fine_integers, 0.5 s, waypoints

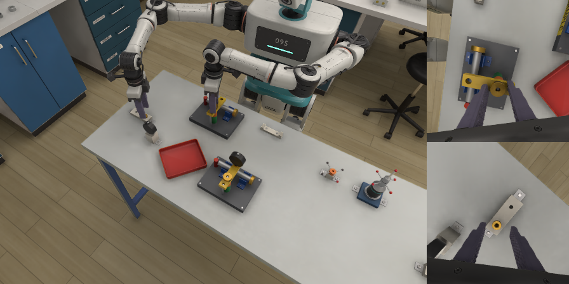R 484 -441 54, 0 0 -100, -91 -42 0, 51. L 377 -162 119, 0 0 -100, 96 27 0, 40. Base. Camera 1066 189 959, -51 -26 -82, -46 89 0
48387,-44146,5408,26421,-16952,19,5113,37676,-16172,11924,-18941,-25057,4,3969,0,0,0

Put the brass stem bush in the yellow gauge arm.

48386,-44146,5409,26433,-16927,74,5114,37678,-16174,11854,-13472,-28371,8,3970,-1,-2,-2
